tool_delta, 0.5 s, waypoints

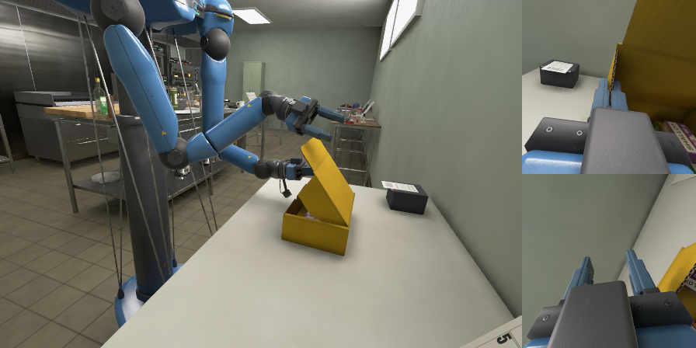R 194 89 669, 75 21 -62, -54 74 -40, 52. L 229 257 822, 93 -13 -35, -36 -2 -93, 6. Base. Camera 400, 2 32 95, 100 -5 0

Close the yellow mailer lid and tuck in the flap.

R432474486454460540500 L498500500500499500494 B500500500
